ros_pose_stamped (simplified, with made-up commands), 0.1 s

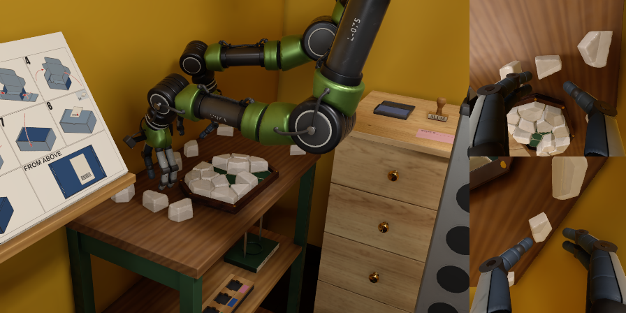R 656 -100 75, 36 4 -93, 72 62 31, 46, tips 0 -32 146, 12 31 147, -12 31 147. L 559 194 74, -4 0 -100, 92 -39 -4, 49, tips 0 34 146, 12 -32 147, -12 -32 147. Base. Camera -119 1072 641, 43 -80 -42, -87 -49 4
right_pose: {position: {x: 0.6559, y: -0.1004, z: 0.0755}, orientation: {x: 0.424, y: 0.887, z: 0.098, w: 0.157}}
right_gripper: {position: 0.0464}
right_thumb: {thumb_x: 0.0000, thumb_y: -0.0324, thumb_z: 0.1459}
right_index: {index_x: 0.0115, index_y: 0.0314, index_z: 0.1471}
right_middle: {middle_x: -0.0115, middle_y: 0.0309, middle_z: 0.1470}
left_pose: {position: {x: 0.5591, y: 0.1935, z: 0.0736}, orientation: {x: -0.834, y: -0.552, z: 0.015, w: 0.013}}
left_gripper: {position: 0.0488}
left_thumb: {thumb_x: 0.0000, thumb_y: 0.0337, thumb_z: 0.1459}
left_index: {index_x: 0.0115, index_y: -0.0320, index_z: 0.1467}
left_middle: {middle_x: -0.0115, middle_y: -0.0325, middle_z: 0.1468}
base: {forward: 0.0000, left: 0.0000, turn_left: 0.000}

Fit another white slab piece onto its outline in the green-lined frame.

right_pose: {position: {x: 0.6561, y: -0.1006, z: 0.0754}, orientation: {x: 0.424, y: 0.886, z: 0.098, w: 0.157}}
right_thumb: {thumb_x: 0.0000, thumb_y: -0.0323, thumb_z: 0.1459}
right_index: {index_x: 0.0115, index_y: 0.0310, index_z: 0.1470}
right_middle: {middle_x: -0.0115, middle_y: 0.0308, middle_z: 0.1471}
left_pose: {position: {x: 0.5649, y: 0.2096, z: 0.0668}, orientation: {x: -0.777, y: -0.630, z: 0.000, w: 0.004}}
left_gripper: {position: 0.0485}
left_thumb: {thumb_x: 0.0000, thumb_y: 0.0336, thumb_z: 0.1460}
left_index: {index_x: 0.0115, index_y: -0.0315, index_z: 0.1467}
left_middle: {middle_x: -0.0115, middle_y: -0.0323, middle_z: 0.1469}
base: {forward: 0.0002, left: -0.0001, turn_left: 0.000}
